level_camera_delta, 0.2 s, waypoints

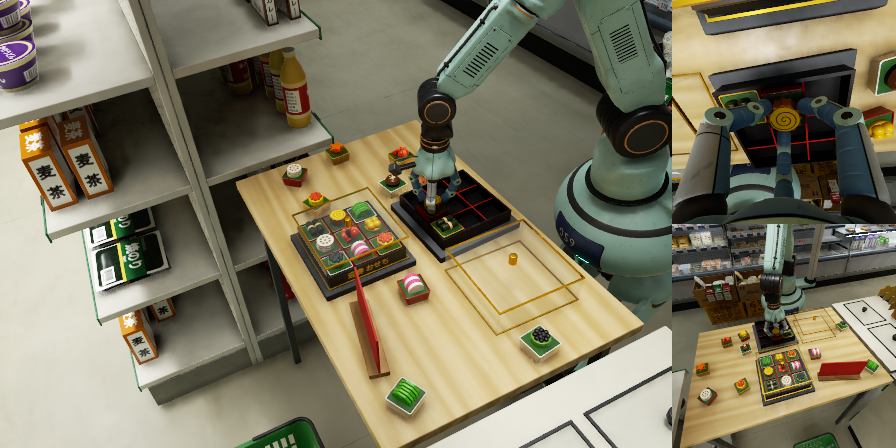R 136 844 980, -1 100 0, 22 0 97, 35, tips 0 -24 146, 23 13 146, -23 13 146. Base. Camera 927, -6 67 74, 100 10 0

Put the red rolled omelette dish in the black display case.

R500512500500500500486t500508497i488494495m511493495
